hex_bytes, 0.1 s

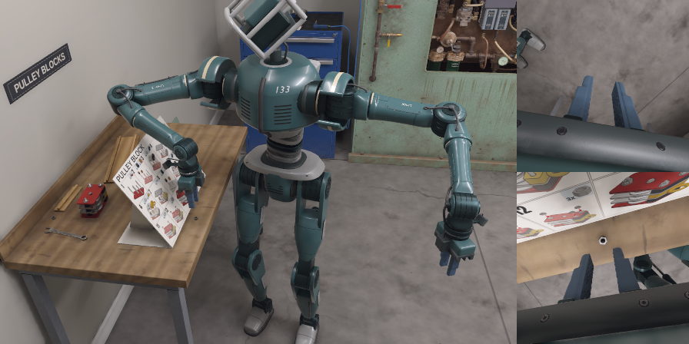R -258 963 1267, 0 100 0, 20 0 98, 27. L 484 941 911, 0 100 0, 21 0 -98, 26. Base. Camera 1042, -2 56 83, 100 4 0

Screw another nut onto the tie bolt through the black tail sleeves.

7FF802888800800800C06800800800800800800C2B800800800
